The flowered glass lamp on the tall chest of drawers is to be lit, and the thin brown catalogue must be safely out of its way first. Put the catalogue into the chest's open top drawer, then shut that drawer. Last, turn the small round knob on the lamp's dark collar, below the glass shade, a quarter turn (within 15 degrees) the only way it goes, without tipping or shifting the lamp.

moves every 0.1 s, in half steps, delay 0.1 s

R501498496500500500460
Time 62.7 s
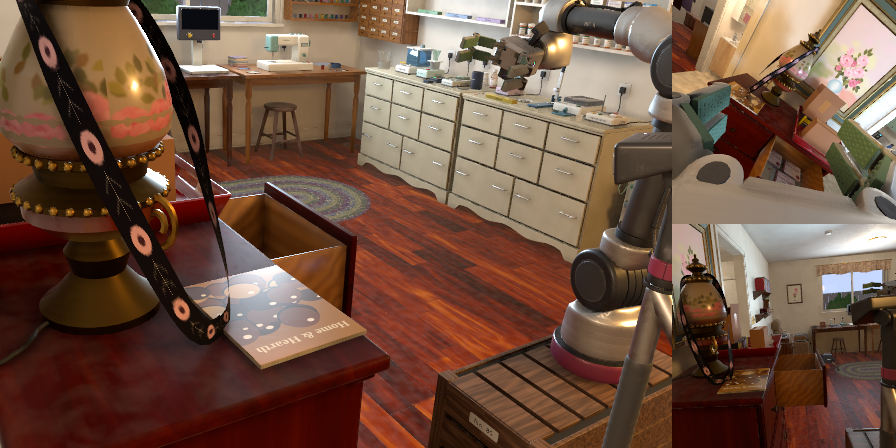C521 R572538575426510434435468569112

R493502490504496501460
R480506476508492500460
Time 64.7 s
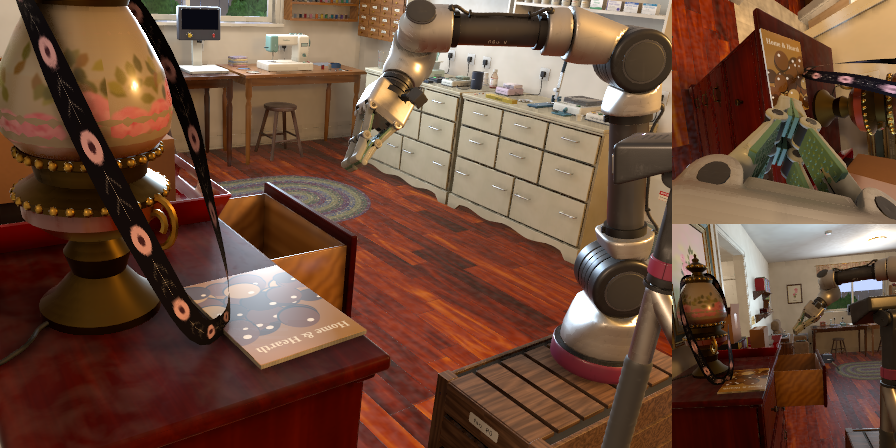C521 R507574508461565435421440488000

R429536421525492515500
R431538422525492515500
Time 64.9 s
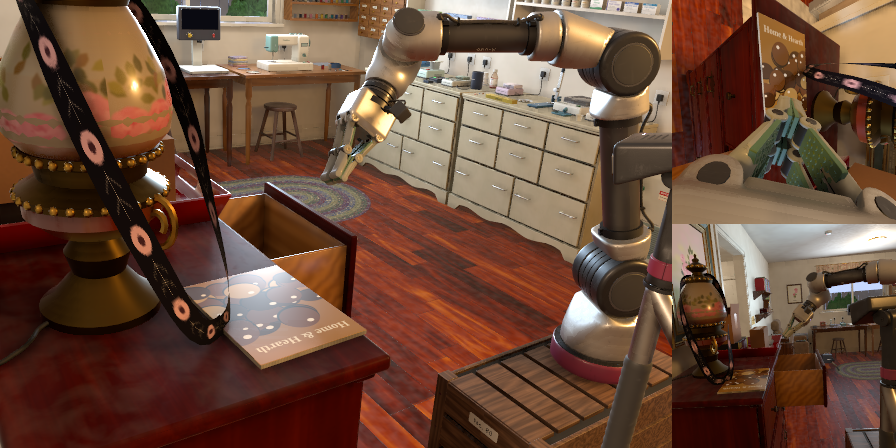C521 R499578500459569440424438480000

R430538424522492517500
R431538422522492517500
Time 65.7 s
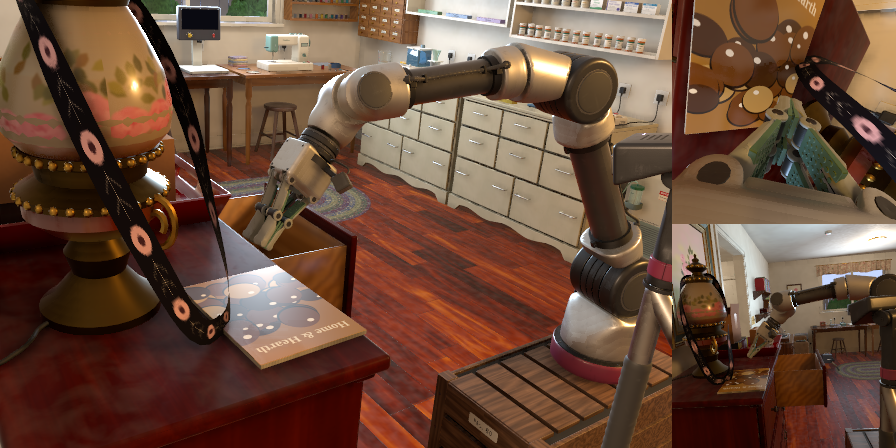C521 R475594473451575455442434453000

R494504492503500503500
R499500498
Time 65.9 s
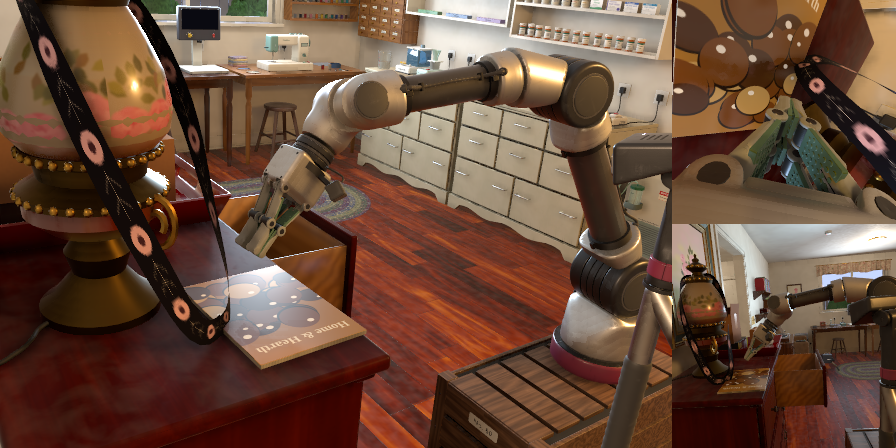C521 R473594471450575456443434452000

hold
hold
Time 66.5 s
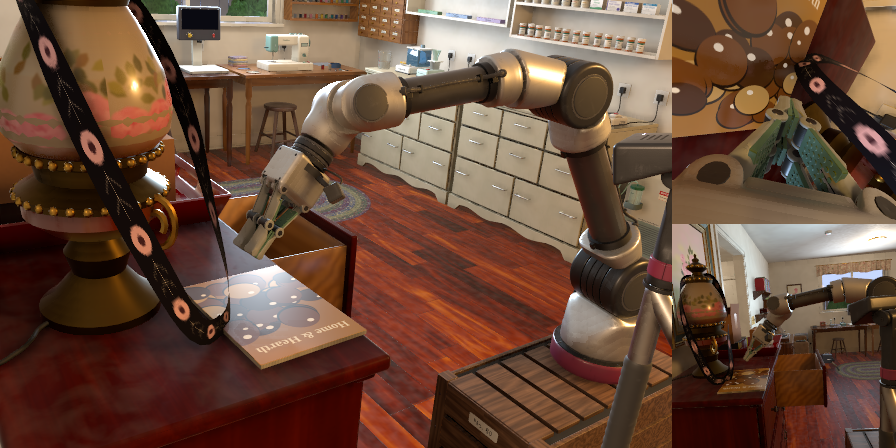C521 R473595471450575457443434452000

R506492500
hold
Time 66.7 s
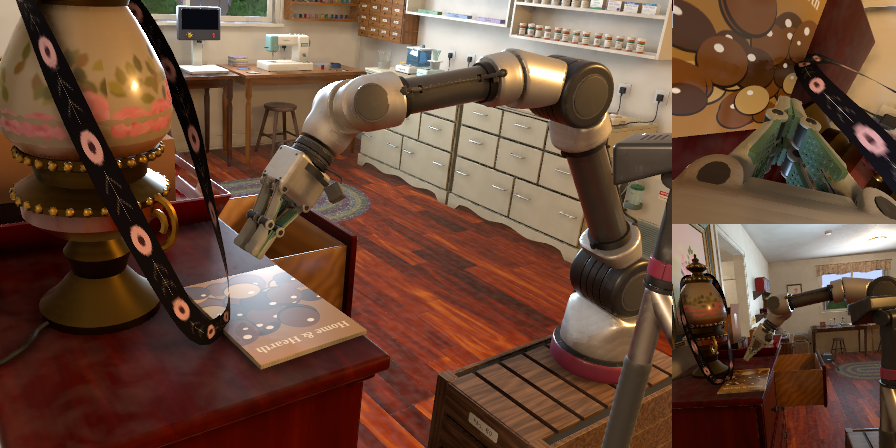C521 R474594472450575457443434452000

hold
hold
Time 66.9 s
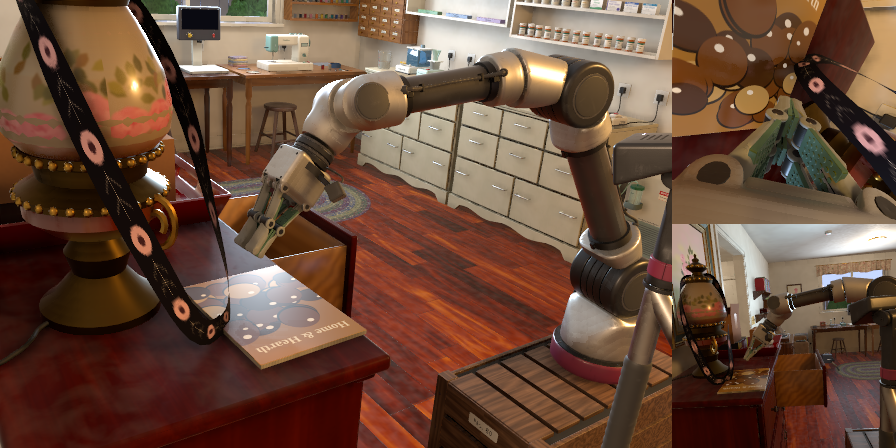C521 R474594472450575457443434452000

R493504494502496499500
R480512484503494497500
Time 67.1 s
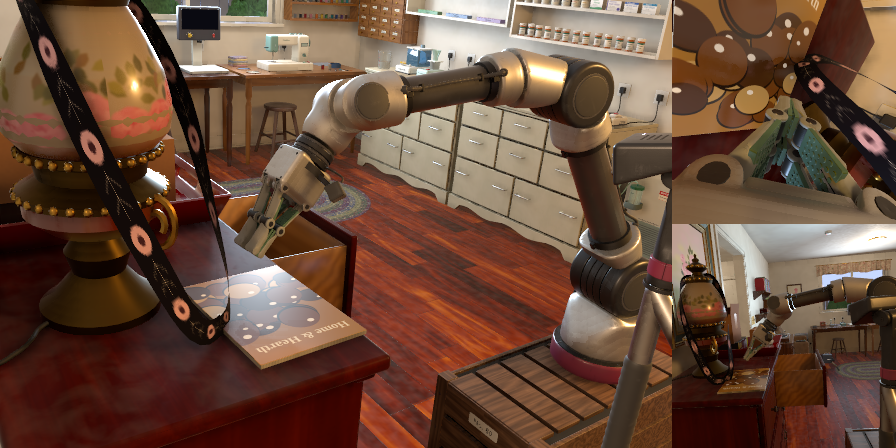C521 R473595471451575456443434451000

R458524471502496499500
R442532463502496501500
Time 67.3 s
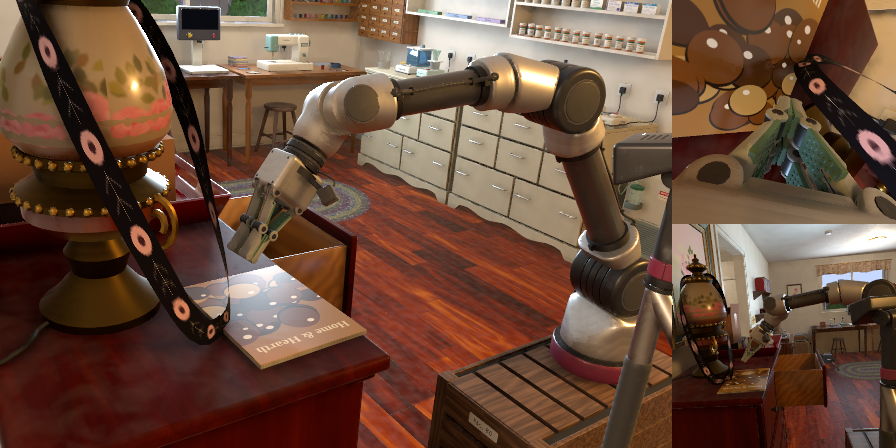C521 R468597468452576457443435449000

R435540459502496501500
R439542460499496502500
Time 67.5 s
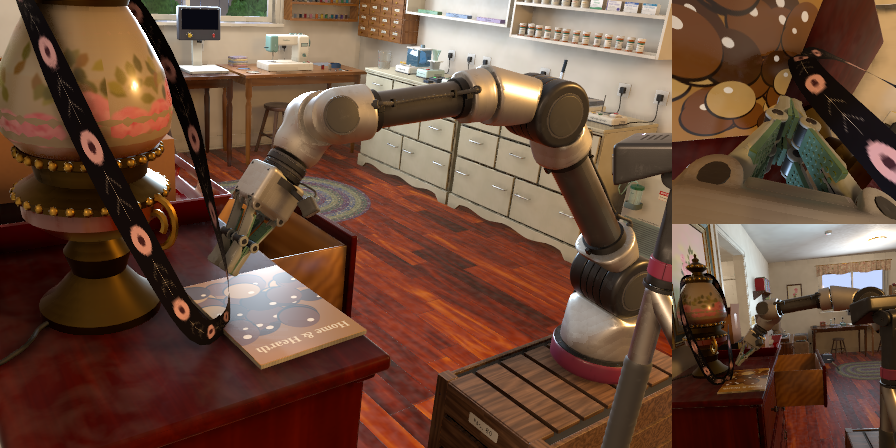C521 R461602464453577457444436448000

R452540465499498502500
R465538476
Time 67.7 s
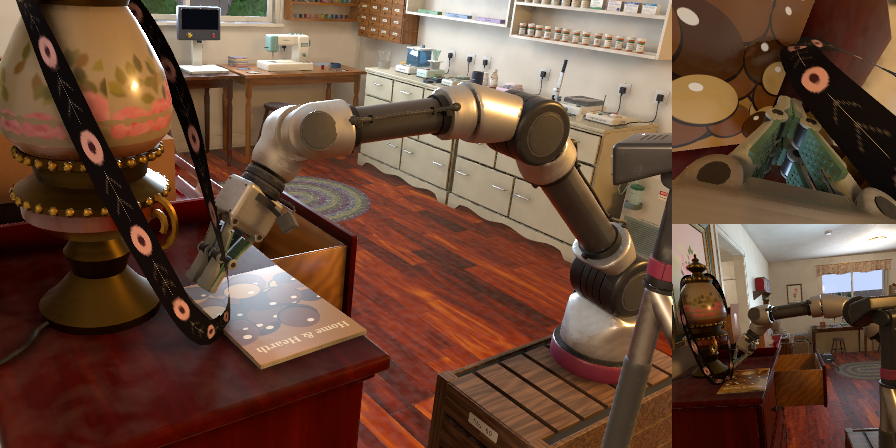C521 R456606461454577456444436447000

R482530484
R494520492500500500500
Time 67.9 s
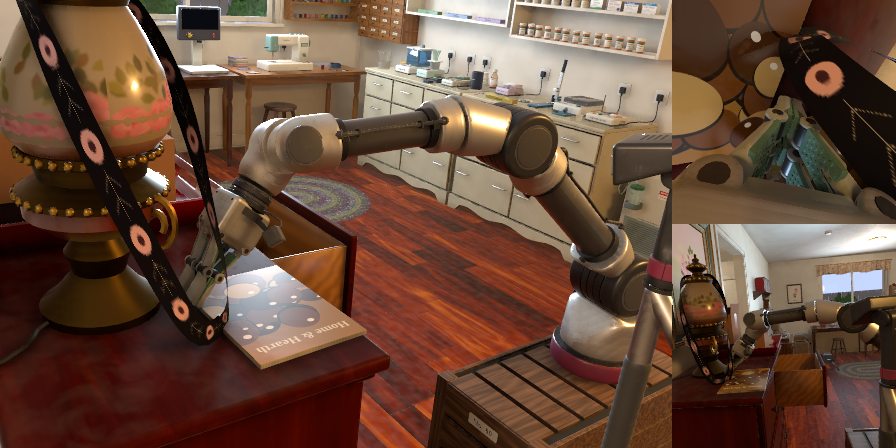C521 R453610459454577456444436447000

R509508498502500499500
R522506502
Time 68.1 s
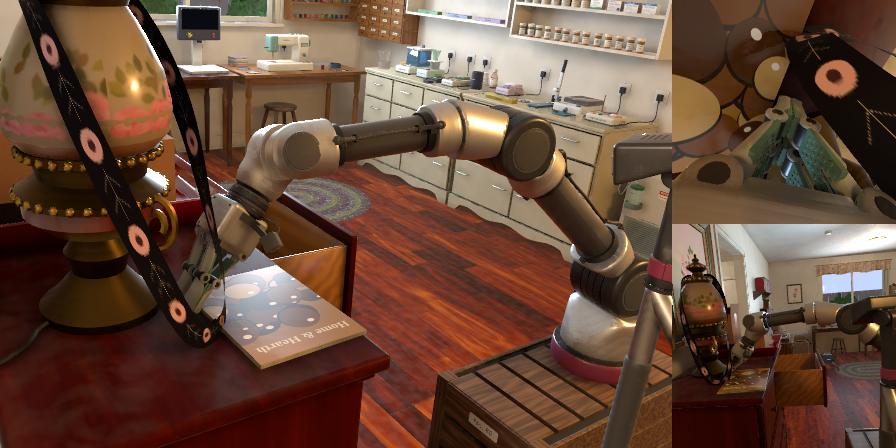C521 R453612459454577456444436447000

R538498507503500497500
R551498512
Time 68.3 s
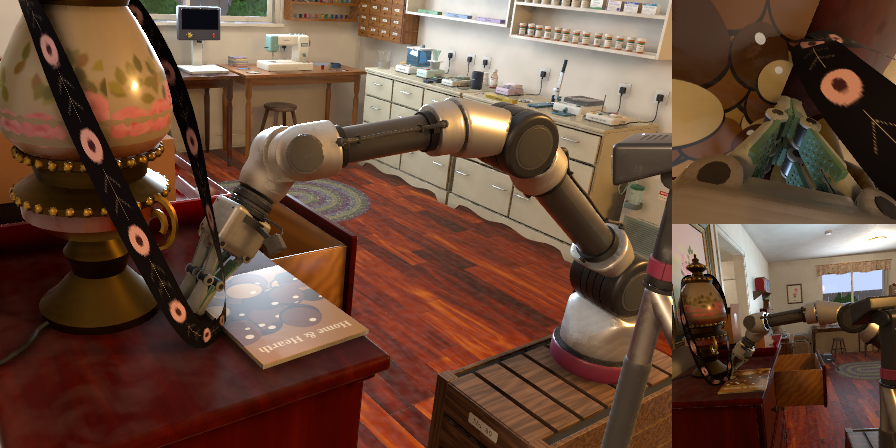C521 R456611459454578457444437447000

R556502516505500497500
R558502516503502497500
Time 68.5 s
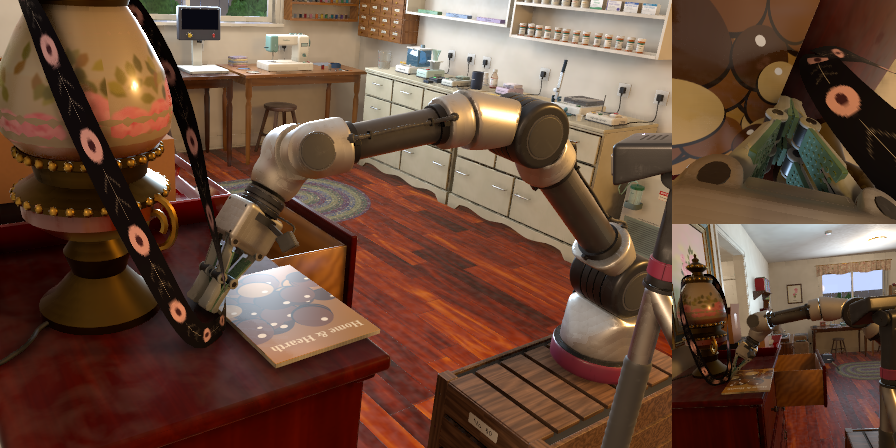C521 R461611461454578457443438446000

R556498516500504500500
R554492515499506504500
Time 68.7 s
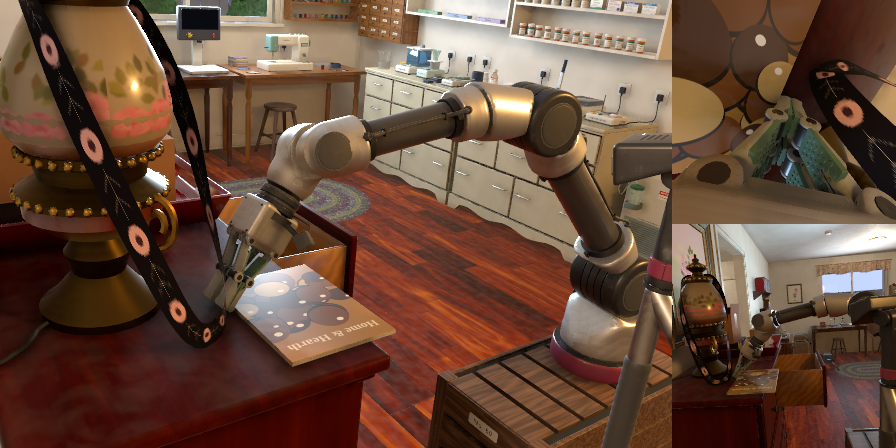C521 R466611462454578457442437448000

R552478515496508507500
R551468517492510512540
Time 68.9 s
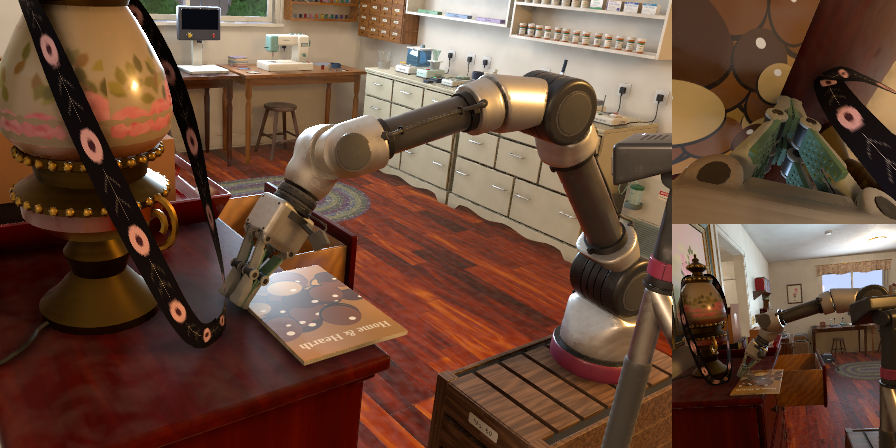C521 R472610464450576458442435451000

R561462519489512518540
R575464521486512519540
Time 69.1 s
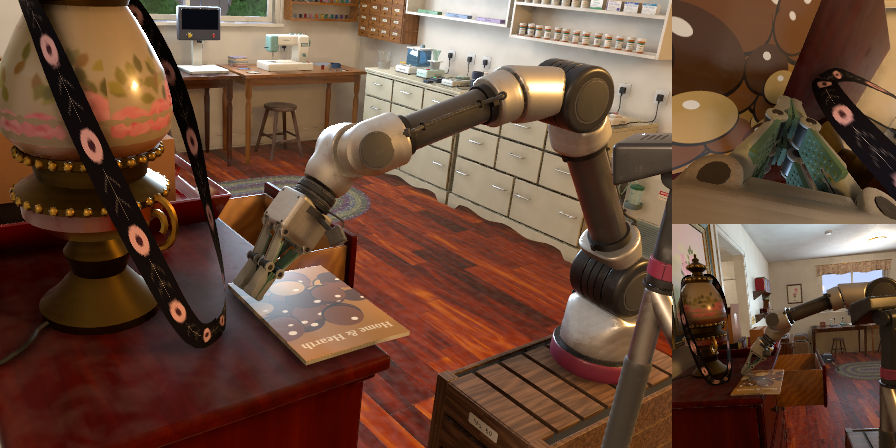C521 R477606466444570457445429456000

R587468525484512518540
R596474527482514520540
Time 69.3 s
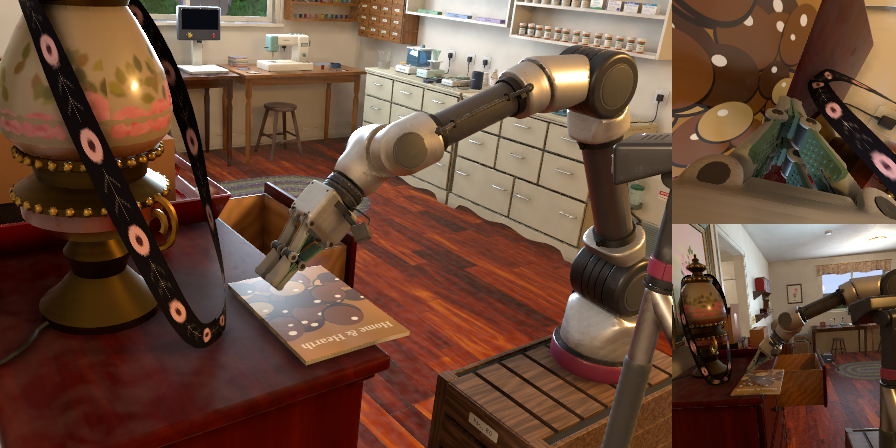C521 R486603469437563455448423463006

R604482530484512520540
R608492529486510521523
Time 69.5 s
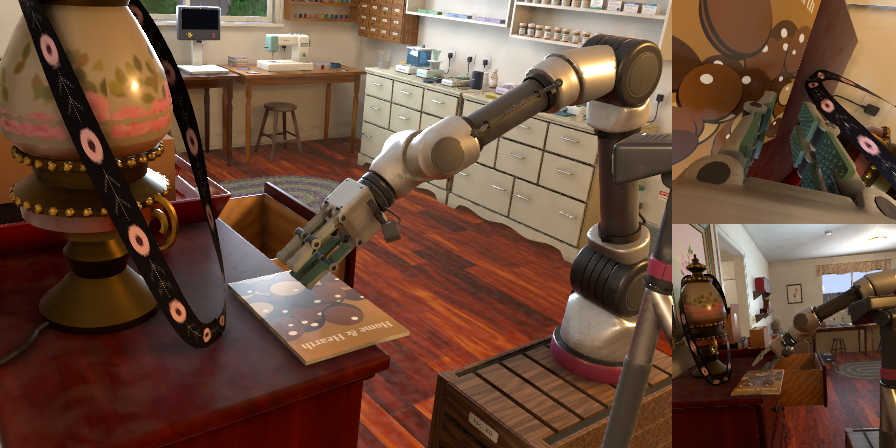C521 R497601472430555455453417471046

R606502528488508521500
R601512527488506521500
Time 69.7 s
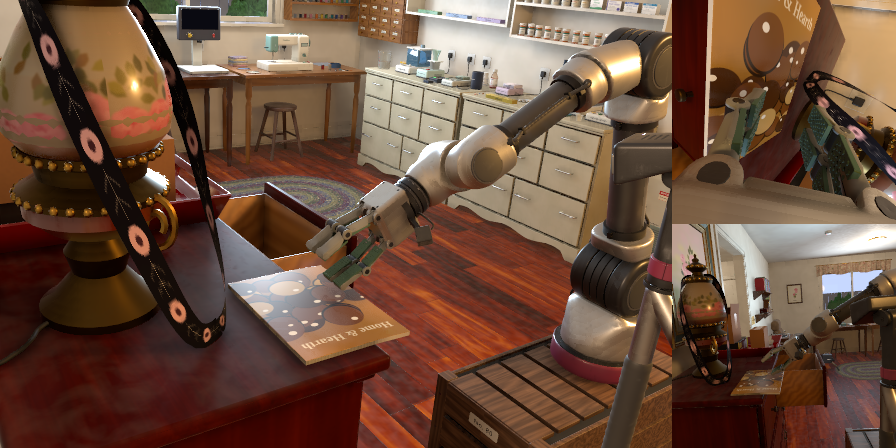C521 R509602476424547454459412477052

R584522520488504521500
R563532512490504522500
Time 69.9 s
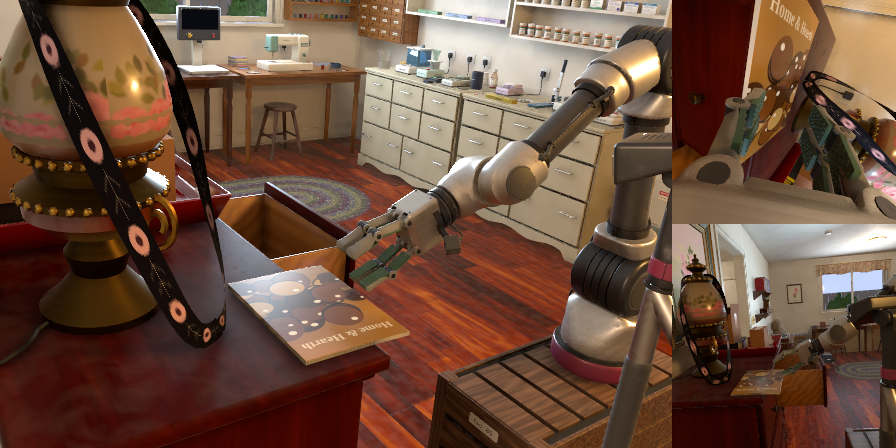C521 R518604479420538454466408482052

R529538500490504522500
R497540489489504524500
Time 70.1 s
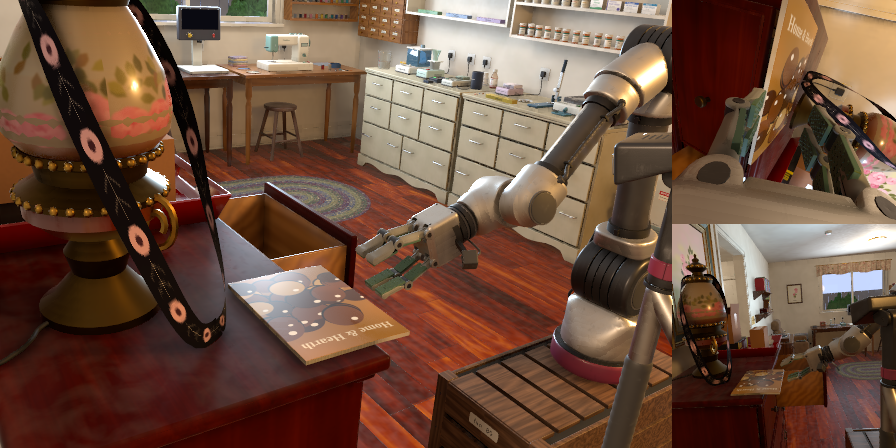C521 R522608479416529454474404486052

R474534476488504526500
R463524471487502525500
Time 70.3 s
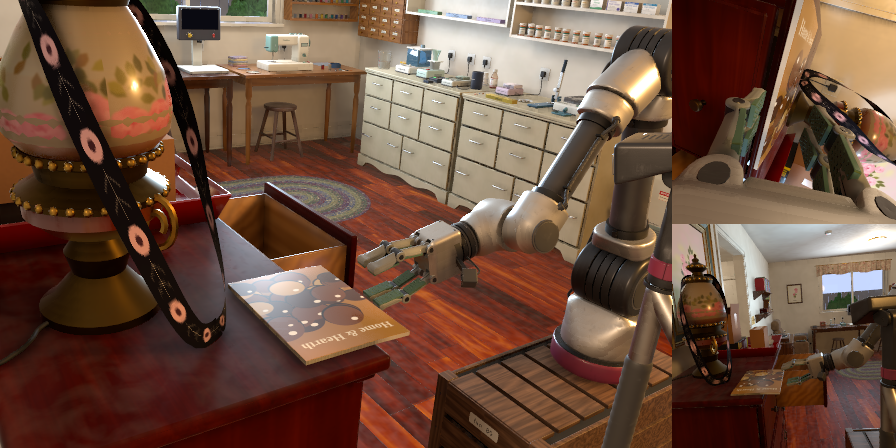C521 R519612477413520454483402491052

R459516468487502525500
R461512470489502524500
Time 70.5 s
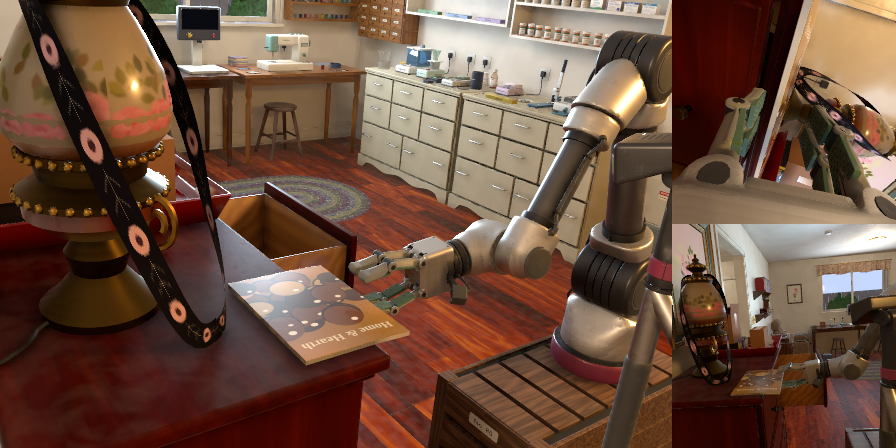C521 R515614474412509454492400496052

R469508477493500517500
R482504484495500509500
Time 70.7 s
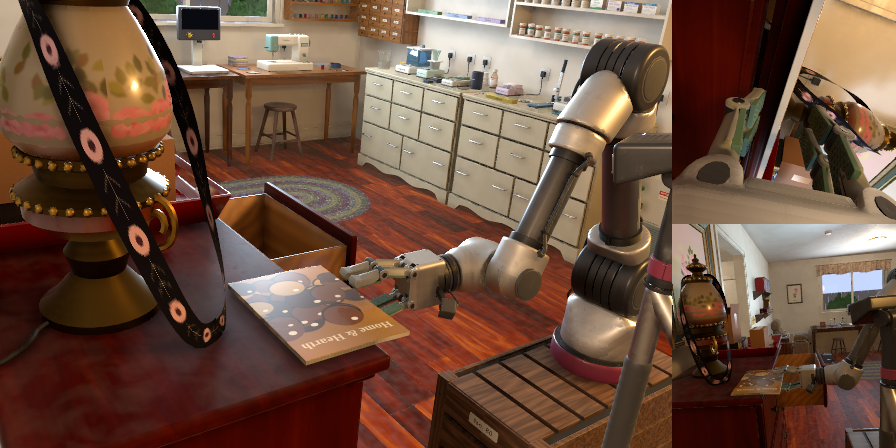C521 R512615472411503454497400498052

R494500492496500505500
hold
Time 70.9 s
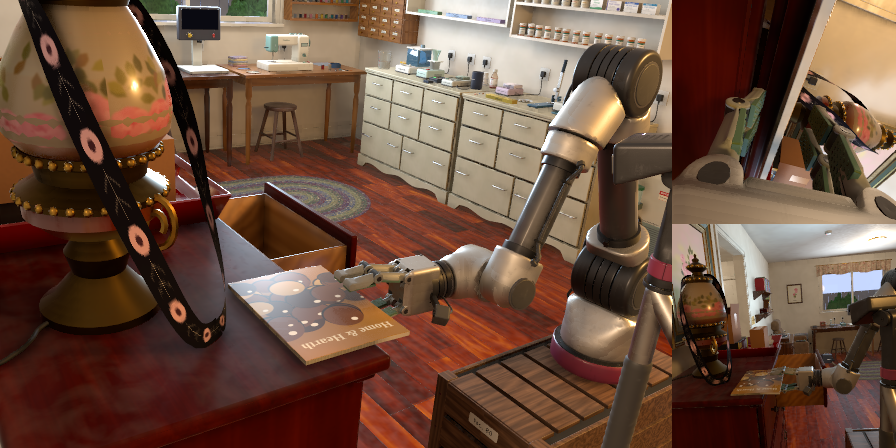C521 R510616471411500454500400500052

hold
hold
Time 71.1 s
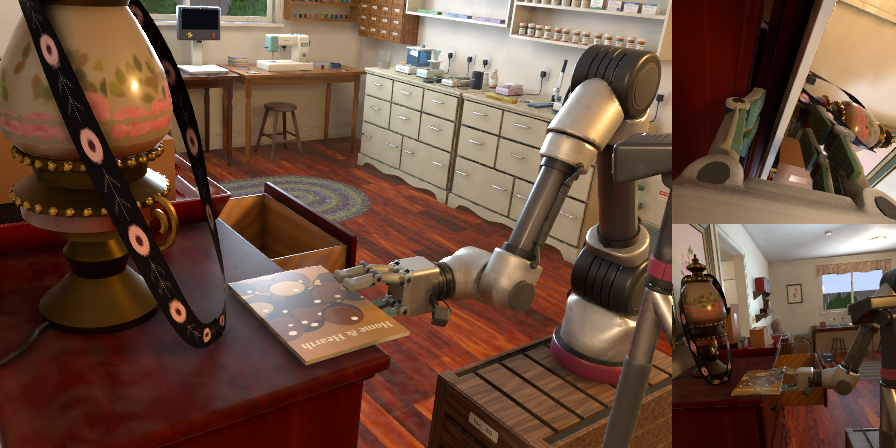C521 R510616471411500454500400500052

hold
R501498498
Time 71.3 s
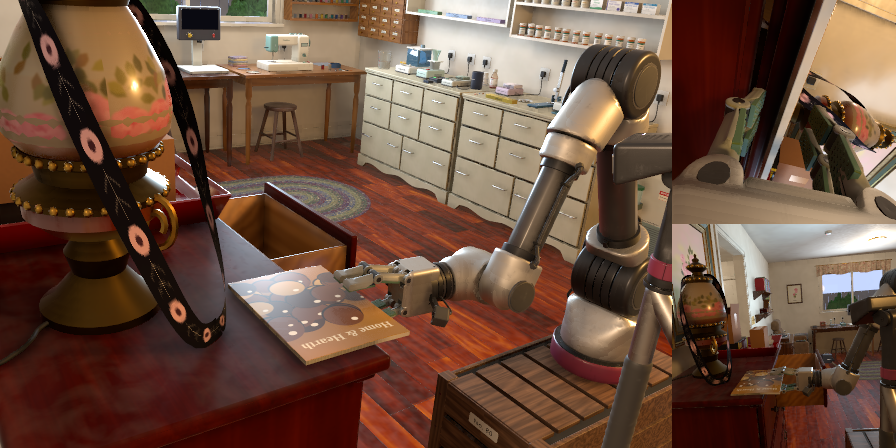C521 R510616471411500454500400500052

hold
R501498498
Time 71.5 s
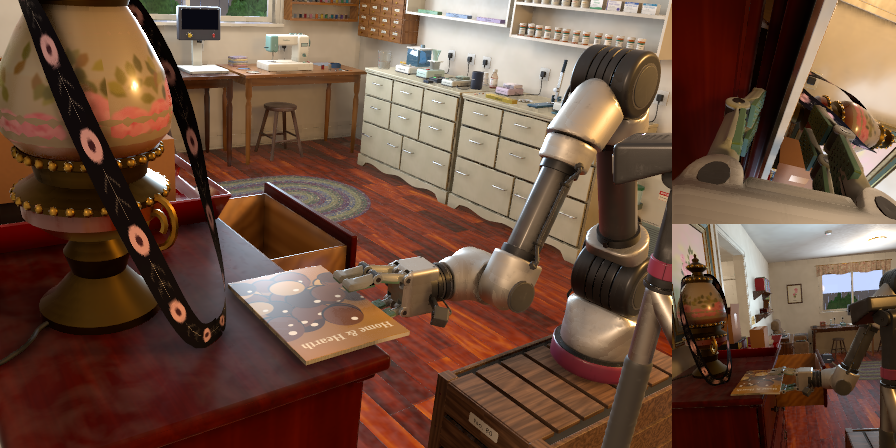C521 R510616471411500454500400500052

hold
hold
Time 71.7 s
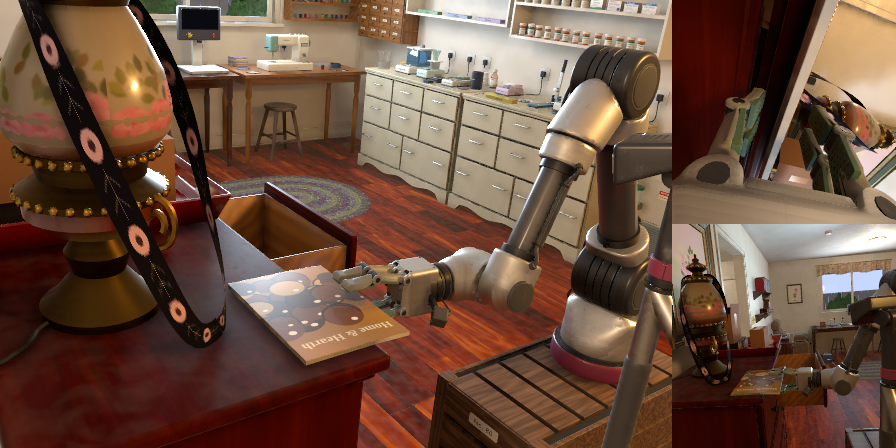C521 R510616471411500454500400500052

R502496499
R502498499502500501460
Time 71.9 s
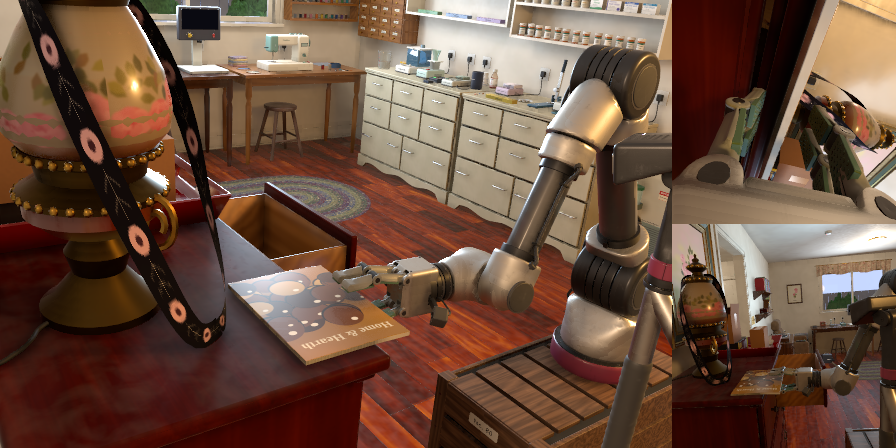C521 R510616471411500454500400500052

R502504499502500501460
R502506499500500500460
